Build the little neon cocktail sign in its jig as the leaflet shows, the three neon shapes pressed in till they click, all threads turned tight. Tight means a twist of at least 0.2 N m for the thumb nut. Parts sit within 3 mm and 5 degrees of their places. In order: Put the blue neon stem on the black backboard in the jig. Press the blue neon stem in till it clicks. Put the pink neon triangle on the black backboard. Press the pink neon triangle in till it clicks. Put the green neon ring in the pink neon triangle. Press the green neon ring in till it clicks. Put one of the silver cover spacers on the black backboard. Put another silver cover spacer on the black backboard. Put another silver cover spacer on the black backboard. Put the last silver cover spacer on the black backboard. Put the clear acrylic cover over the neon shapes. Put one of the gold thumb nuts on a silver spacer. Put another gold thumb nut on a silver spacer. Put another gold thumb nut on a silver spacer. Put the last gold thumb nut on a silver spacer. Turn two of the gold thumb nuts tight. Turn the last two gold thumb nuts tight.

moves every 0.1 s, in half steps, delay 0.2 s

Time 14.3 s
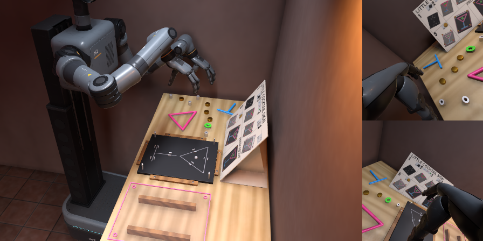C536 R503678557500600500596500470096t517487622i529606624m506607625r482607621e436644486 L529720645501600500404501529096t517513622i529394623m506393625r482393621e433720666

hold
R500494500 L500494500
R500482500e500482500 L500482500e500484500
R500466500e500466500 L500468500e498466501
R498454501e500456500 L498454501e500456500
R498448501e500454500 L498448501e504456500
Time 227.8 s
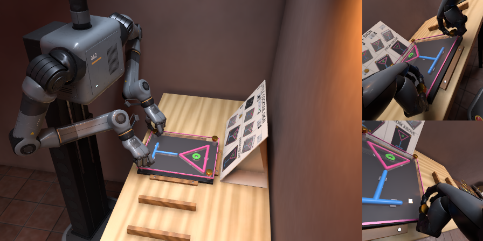C536 R460742501500600500566500425008t516529607i525564609m506544568r487540560e360692479 L471742556500600501431499573009t516472607i525437608m506456568r487459560e439659653

R498500502t500499500i500501500 Lt499500500i500499500r500500502
R498500498500472500500i500501500e488502458 L502500496500472500500t499501500i500499500e478516501
R498500498500420500500t500498500i500502500 L500500496500422500500t499502500i500499500
R498500496500394500500t500497501i500502500 L500500498500394500500t499503500i500498500e378582491
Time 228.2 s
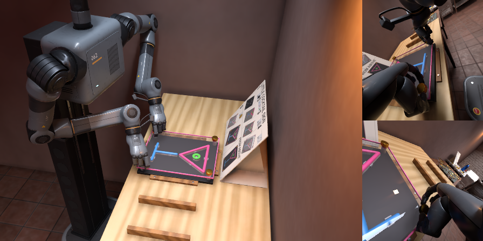C536 R460742501500600500531500405010t516528607i526565609m506544569r487540560e367694497 L472742556500600500465500594010t517473607i526436609m506456568r487459561e458647654

R498500496502388498500t500496500i500504500 L498500498500386500500t500504500i500496500
R500500496502386498500t500497500e492458340 L498498498502386498500e366598443
R502498498502386500500m500500503r500500503 L498498500502386498500
R504498498502388500500t501499500m500500504r500500504e546436340 L496500500502386500500t501500500i500498500m500500503r500500503e384590396
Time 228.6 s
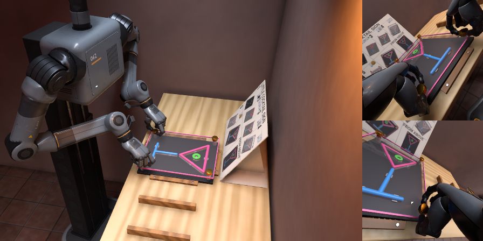C536 R459743500500600499593500463016t516524608i526569609m506544569r487540561e360689463 L472742556500600500406500535016t516477607i526432608m506456569r487459561e429667648

R502498500502388500500t501502500i500498500m500500505r500500505 L496500500502386500500t501499500i500501500m500500506r500500506
R502500500502390500500t501505500i500494500 L496500498502390500500t501495500i499504500
R502500500504396500500m500500502r500500502 L496500498502396500500r500500503e437554366
R502498498504424500500i500496500 L498498498502424500500i500502500
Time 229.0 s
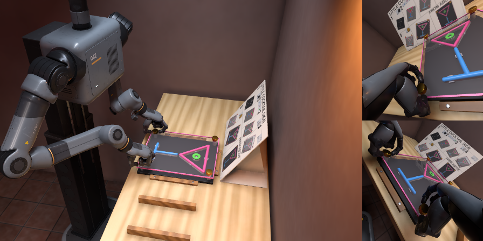C536 R460743500500600499594501533015t517524608i526568609m506544573r487540565e368678439 L471742556500600499407500464016t517477607i526432608m506456573r487460565e411680631

R502498496502466500500i500500499 L498500500502464500500t500497500i500499500
R500500500500516502500t500499499i500496498 L498500502502516500500i500499500
R498500504500564502500t500503498i499492496m500500498r500500498 L500500502500564500500t500498500
R498498504500594500500t501508496i499487494m500500497r500500497e394576600 L502500502498594500500t501499499i500505499r500500499e559456622
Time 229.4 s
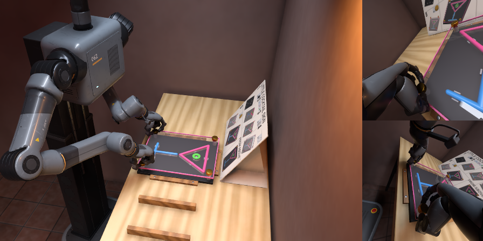C536 R461742500500600500572500569010t517528608i526566610m506544575r487540566e385666422 L471742556500600500430500429011t517472607i526433609m506456574r487460567e402687612

R498498500500608500500t501510496 L502500502498606500500t501495498i499509497m500500497r500500497
R500498500500614500500t502510496i499487494m500500497r500500497e414574649 L504500502498612500500t501491496i499512495
R500498500498614500500t502510497m500500497r500500497 L504500500498614500500m500500497r500500497
R500498500498614500500m500500497e472554661 L506498498498614500500t501488496i499510496m500500497r500500497e628406591
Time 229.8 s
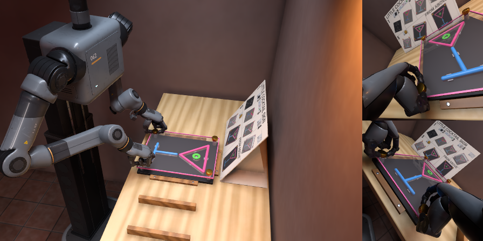C536 R460743500499600501600501497009t516528607i525564609m506544571r487540563e363683449 L471742556500600500400500500009t518472607i526436608m506456572r487459564e418675639

R500498500498614500500t502509497i499488495m500500497r500500497 L506498498498612500500m500500497r500500497
R500498502498614500500t502508497i499489495m500500497e520530653 L506500496498612500500m500500497r500500497
R500498502500612502500t502507497i499490495m500500497r500501497e549526622 L506500494498612500500t502490496i499508496m500500497r500500497
R502498504500590502500t501504498i500494497m500500499r500500499e553518586 L508500496498590502500t501494498i500505498m500500499r500500499
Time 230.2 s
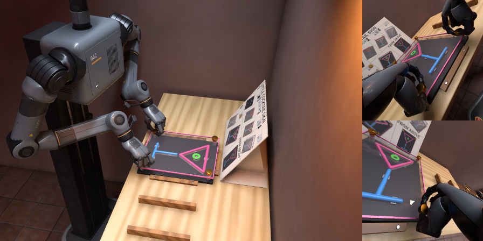C536 R459743501500600500572500431009t517528607i525564610m506544568r487540560e360691475 L471742556500600501426500567008t517471607i525437608m506456569r487459561e438661652

R502498502500548500500t500501500i500499500m500500502r500500501 L508498496498548502500t500499500i500501500m500500501r500500501
R500498502500496500500t500499500i500501500 L506500496498496500500t499500500i500499500m500500502r500500502
R500498500500442500500t500498500i500502500r500500502 L502500496500442500500t499501500i500498500e432544505
R500500498500406500500t500498500i500502499 L502500498500406500500t499502500i500497500
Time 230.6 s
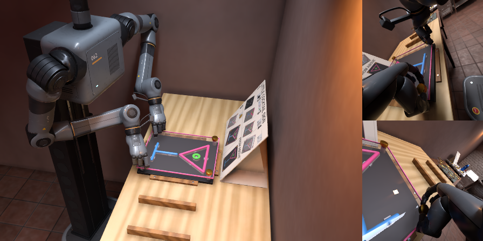C536 R459743501500600500529500404010t516528608i526564610m506544567r487541559e368695494 L472742556500600501467499595010t518473608i525437609m506456568r487459560e459647653

R500500494502392500500t500497500i500502499e470474353 L500500498500390498500t500503501i500497500e367588479
R500500496502388500500t500497500i500504500 L498500498500386498500t501504501i501496500
R500500496502386498500t501498500m500500502r500500502e508448342 L498500498502386498500t501504500
R502500498502386498500i500502500m500500504r500500504 L496500500502386500500e376594405
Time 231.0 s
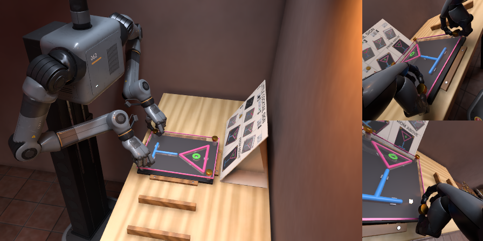C536 R460742501499600500583500444014t516525607i526567609m506544568r487541561e362692473 L472742556500600500416500554014t516475608i526434609m506456569r487459561e439659653

R502500500502386500500m500500504 L496500500502386500500
R502500500502388500500t500504500i499494499m500500505r500500504 L498500500502388500500t501495500i500504500m500500506r500500506e407574370
R502500500502390500500t500505500m500500503 L498500498502390500500
R502500496502408500500 L496498498502404500500i499505500
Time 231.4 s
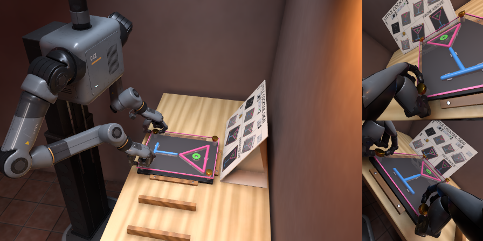C536 R460743501500600499594500534015t517524607i526568609m506544573r487541565e373675433 L471742556500600499407499464017t517478608i526432609m506456570r487460562e408682628

R504498496502446500500i500501500e560452456 L498498498502444500500t500497500i500499500m500500501r500500501
R500498500502494502500t500498500i500499500 L496500500502492500500i500499500e502504490
R498498504502546502500t501502498i500494497m500500498r500500499 L498500504500546500500t499498500e526486561
R498498504500584500500t501506497i499490496m500500497r500500497 L500500504500584500500t500501499i500502499
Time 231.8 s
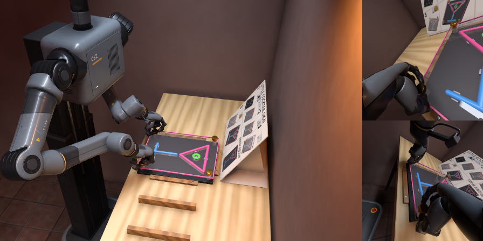C536 R461743500500600500572500570011t517528608i526566609m506544575r487541566e386665422 L471742556500600500430500428011t518473608i526434609m506456575r487460567e401687611

R498498502500604500500t501505498i499493497 L502500502500602500500t500498498i499506498m500500498r500500498e569448629
R500498500500612500500t501505498i499492496m500500497r500500497 L504500502498610500500t501494497i499509496m500500497r500500497
R500498500498614500500t501506498i499491496m500500497r500500497 L506500500498612500500t501490496i499511495m500500497
R500498500498614500500t501508497i499490495m500500497e458558668 L504500498498612500500m500500497r500500497e620410599
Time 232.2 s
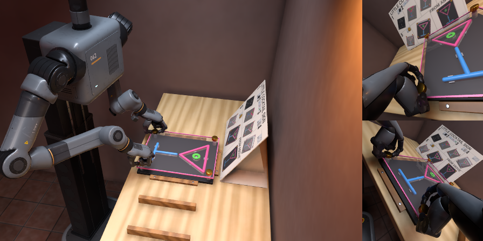C536 R460743500500600501599500516009t517528607i526564609m506544572r487541564e369678438 L471742556500600501402500482010t517472607i526435608m506456574r487460566e410681630

R500498500498614500500m500500497r500500497 L504498496498614500500t501488496i499510496m500500497r500500497
R500498502498614500500t502510497i499488494m500500497e514536656 L506498496498614502500m500500497
R500498502500614502500t502509497m500500497r500501497e541528635 L506500496498612502500m500500497r500500497
R502498502500604502500t501507498i499491496r500500498 L506500496498604502500t501491497i499508497
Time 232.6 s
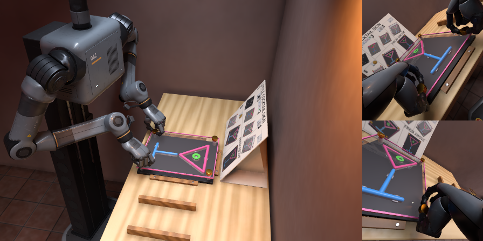C536 R459743501500600500578500437009t517528607i526564609m506544568r487541560e359690473 L471742556501600501421500561010t517472607i526436608m506456570r487460562e435663651

R502498502500566500500t501502499i500497499m500500501r500500501 L506498496498566502500t501497499i500502499m500500501r500500501
R500498502500526500500t500499500i500501500m500500502 L506498498498524500500t500501500i500499500
Rt500498500i500502500 Li500498500
Rt500498500i500502500 Lt499502500i500498500
